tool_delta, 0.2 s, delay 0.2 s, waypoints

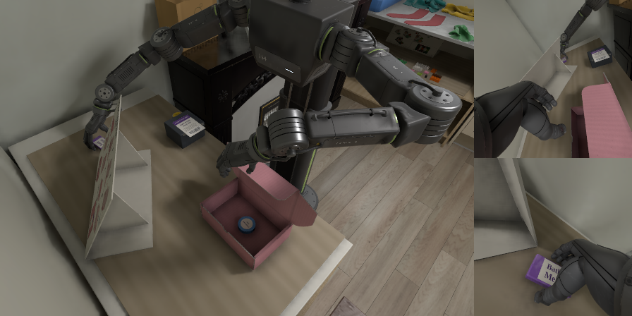R -521 801 816, 11 99 -11, -69 0 -72, 65, tips 13 1 105, 18 78 106, 3 78 105, -11 79 102, -23 79 90. L 15 519 449, 3 99 13, 96 1 -29, 35, tips 12 -15 104, 17 -63 106, 3 -64 106, -11 -64 102, -23 -65 92. Base. Camera 824, 1 73 68, 100 -2 0

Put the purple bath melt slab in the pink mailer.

R500500500500500500472t499516500i500486500m500484500r500484500l500485502 L499500499500500501501t500500500i500501500m500500500r500500500l500500500 B500499500
